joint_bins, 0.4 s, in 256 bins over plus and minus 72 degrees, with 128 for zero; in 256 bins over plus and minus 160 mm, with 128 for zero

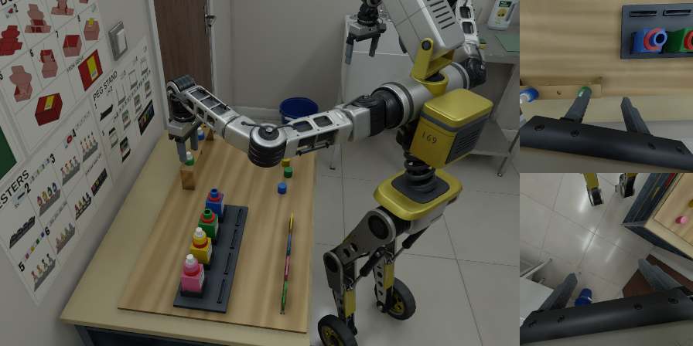R joints 132 32 -109 103 -55 87 -115, 389 -109 295, 0 0 -100, 0 100 0, 110. L joints 74 86 -63 74 86 -101 21, 358 600 176, -1 0 -100, -55 84 0, 55. Torso joints 441. Base. Camera -541 986 899, 62 -45 -64, -57 -82 2

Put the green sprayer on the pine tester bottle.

128 128 128 128 128 128 128 255 128 113 129 118 122 130 152 128 128 128 128 128
